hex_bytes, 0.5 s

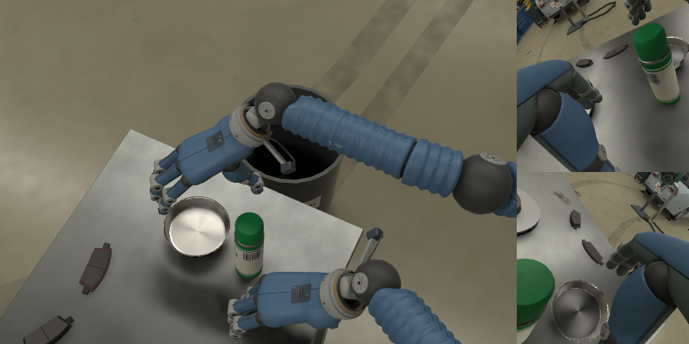R -85 1496 808, -1 100 -1, -98 -1 -21, 154, tips 27 -30 189, 37 180 190, 7 180 192, -22 181 186. L 79 1487 531, 0 100 0, 99 0 -11, 154, tips 26 17 196, 37 -167 199, 7 -168 200, -22 -169 194. Camera 2553, 1 86 50, 100 -2 0

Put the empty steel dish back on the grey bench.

7E27DA7CD8008008010008008008008008008008008008008008008008057FC803800800801000800800800800800800800800800800800800
